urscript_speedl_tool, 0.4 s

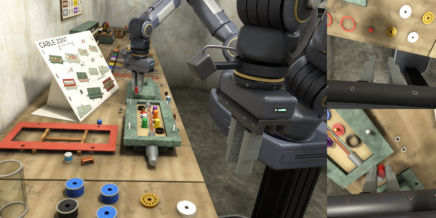R -71 323 975, 0 100 1, -89 0 46, 15. L 133 211 336, 1 100 0, -24 0 97, 23. Base. Camera 427, 4 38 92, 100 -9 0

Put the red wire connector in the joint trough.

speedl(in_tool([0.151, -0.148, 0.002, 0.01, 0.01, -0.52]), a=5) # right
rq_move(239) # right
speedl(in_tool([0.000, -0.001, 0.000, 0.00, 0.00, 0.00]), a=5) # left
rq_move(202) # left
set_base([0.000, 0.000, 0.000])
